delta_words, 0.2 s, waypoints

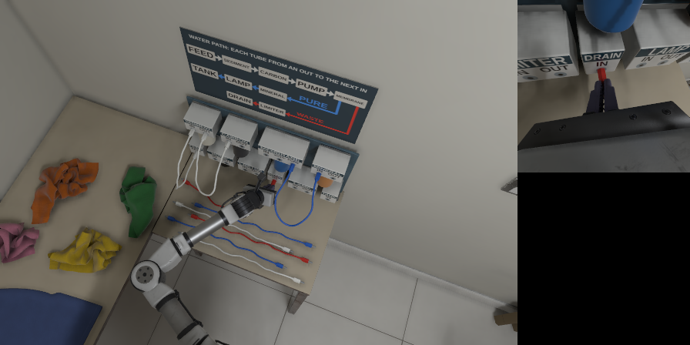R 33 1451 580, 43 70 57, 90 -26 -36, 4. Base. Camera 1535, -1 91 40, 100 1 0

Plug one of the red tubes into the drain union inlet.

R left 1 down 2 near 2 tipaway 1 open 15 B501500500
